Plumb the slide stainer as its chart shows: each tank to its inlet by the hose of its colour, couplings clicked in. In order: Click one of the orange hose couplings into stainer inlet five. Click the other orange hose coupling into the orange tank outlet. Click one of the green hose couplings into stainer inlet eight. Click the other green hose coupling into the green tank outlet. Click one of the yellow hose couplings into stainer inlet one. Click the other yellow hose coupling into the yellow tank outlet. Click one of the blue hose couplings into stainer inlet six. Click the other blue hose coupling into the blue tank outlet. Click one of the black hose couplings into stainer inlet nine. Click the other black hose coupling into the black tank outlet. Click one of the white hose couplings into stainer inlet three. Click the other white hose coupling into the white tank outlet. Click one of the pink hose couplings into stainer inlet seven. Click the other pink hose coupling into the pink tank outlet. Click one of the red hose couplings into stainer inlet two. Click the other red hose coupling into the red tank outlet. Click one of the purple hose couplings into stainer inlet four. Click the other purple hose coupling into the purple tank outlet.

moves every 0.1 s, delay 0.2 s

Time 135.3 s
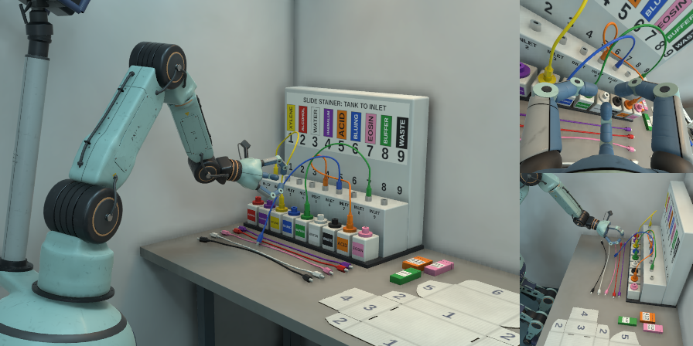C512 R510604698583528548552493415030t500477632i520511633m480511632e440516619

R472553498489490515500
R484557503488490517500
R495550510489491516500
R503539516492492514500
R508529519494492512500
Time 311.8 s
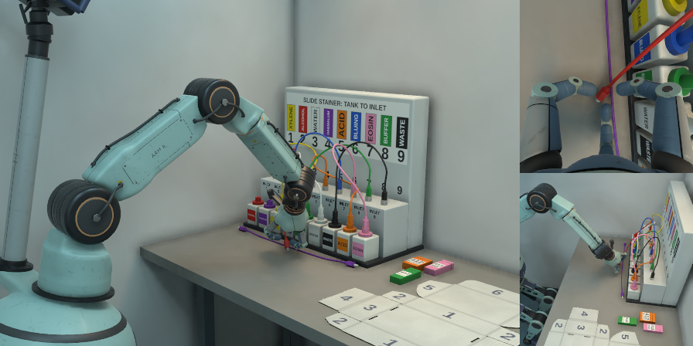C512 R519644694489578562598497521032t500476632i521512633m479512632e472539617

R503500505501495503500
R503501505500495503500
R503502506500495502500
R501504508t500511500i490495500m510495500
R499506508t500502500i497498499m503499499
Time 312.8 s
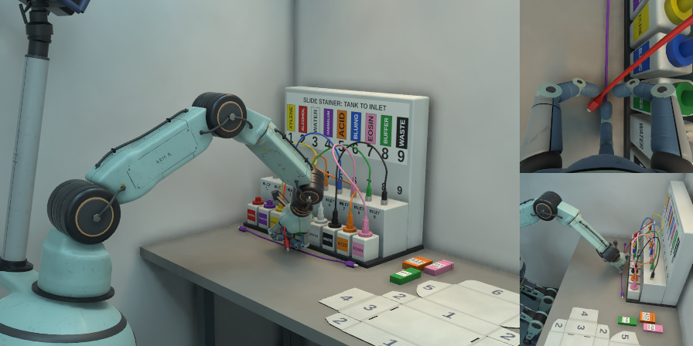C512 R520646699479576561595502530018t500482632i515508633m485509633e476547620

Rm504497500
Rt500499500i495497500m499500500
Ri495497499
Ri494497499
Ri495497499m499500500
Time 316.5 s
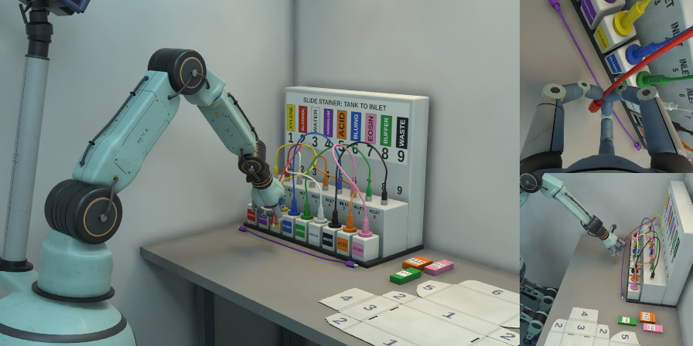C512 R511626702535576554592482466001t500487631i503502631m493505631e451520617

R482481525513514491500m518488481
R480481530515513491500
R477480535517512492500
R475479539519511493500
R474479544521509493500
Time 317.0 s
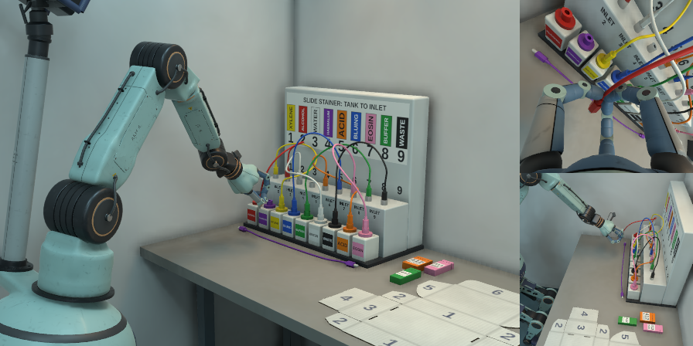C512 R501614717560555558576482438001t500487631i503502631m493505631e441519623

R477481547520506494500
R487490544516504496500
R498501539512504497500
R508510534509503497500
R513514529506502497500
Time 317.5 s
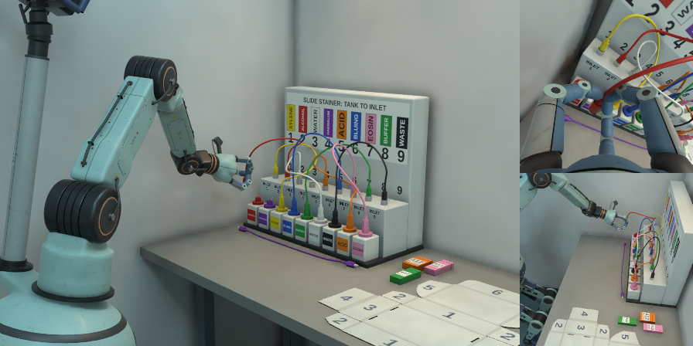C512 R493607740572530563566497425001t500487631i503502631m493505631e436530638

R515516523504502498500
R514515518502501499500
R511511513
R509508508
R505504504
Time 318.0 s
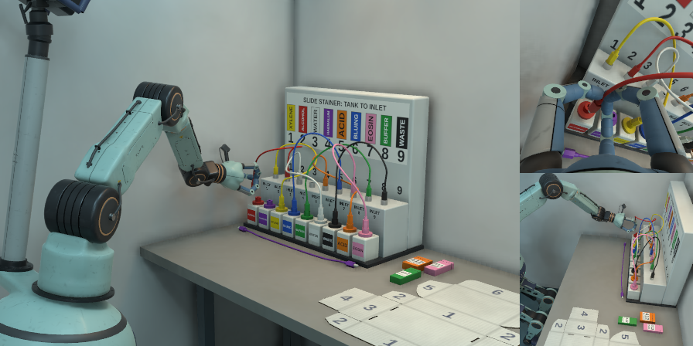C512 R500614753575524562564501423001t500487631i503502631m493505631e438545647

hold
hold
hold
R501502499502500497500t500518487i477486476m519488480
R501504500503500495500i477486475
R502505500m520487479
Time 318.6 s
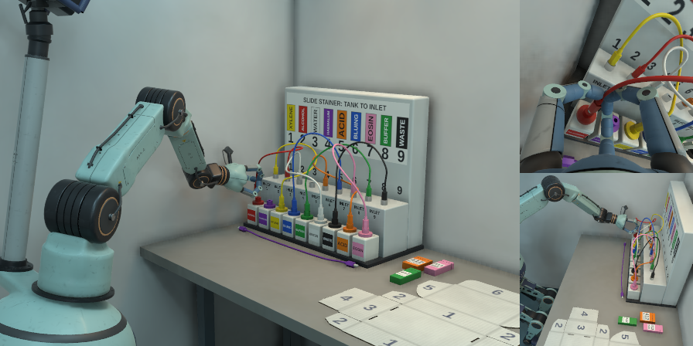C512 R501615753575522563564500423001t500487631i503502631m493505631e439547648

R502505501i476486475
R502504500
R501504501
R500506500
R499508500
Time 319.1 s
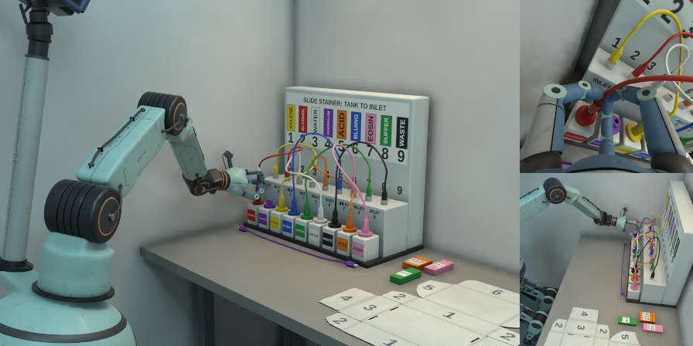C512 R502617753575519563564500423000t500487631i503502632m493505631e439550649

R499507499
R499506500500499500500
hold
R500504500
hold
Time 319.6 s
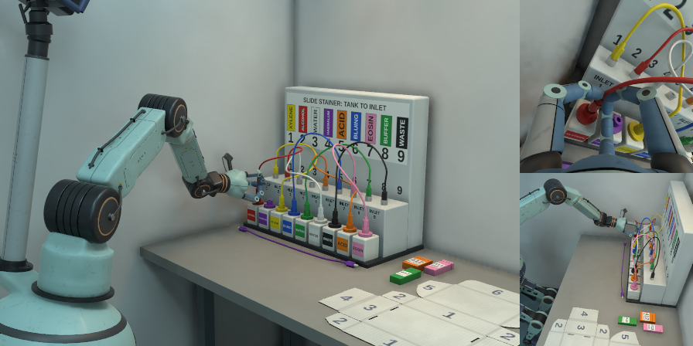C512 R501618753575518564565500424000t500487631i503502632m493505631e440551650

R499505501498500502500
R499506501497500503500
R499509501496500504500
R499513501496500504500
R499518501496500504500
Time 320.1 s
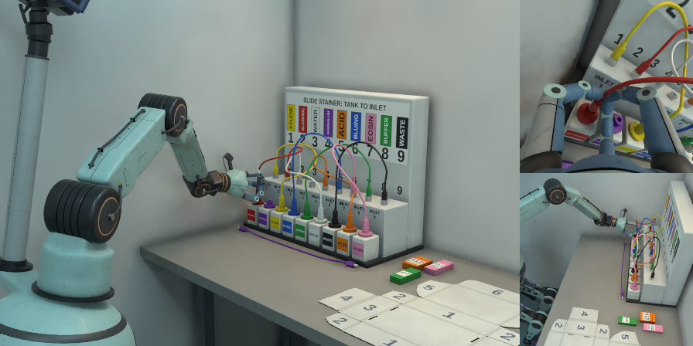C512 R501619754575522563564500424000t500487631i503502632m494505631e440550649

R499523501
R499520501
hold
R499519500
hold
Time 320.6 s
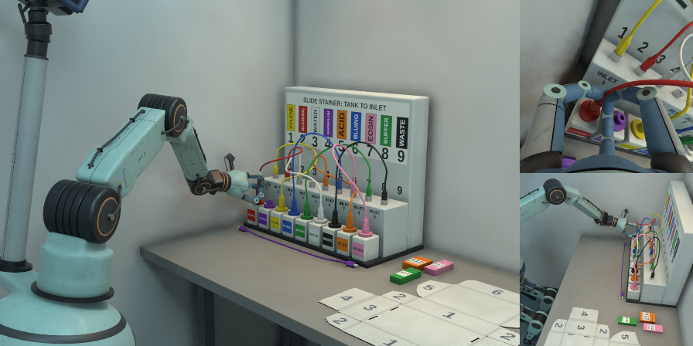C512 R502620754574526562564500423000t500487631i503502632m494506631e440551650

R499518500498500501500
R499511500
R499503500
R499499500
R499496500
hold
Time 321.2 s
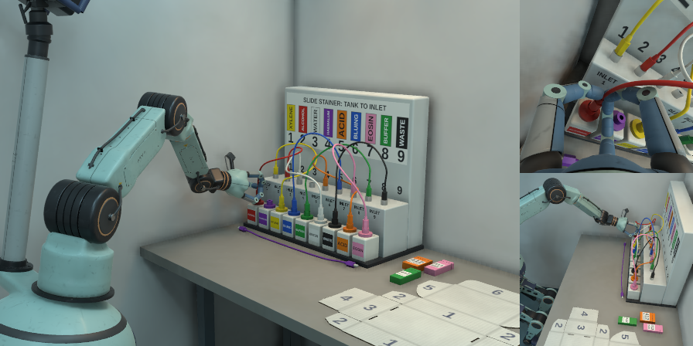C512 R502620754574528562564500423000t500487631i503502632m494506631e440549649

R499497500i476486474
hold
hold
R499502500
R499505499i476486475
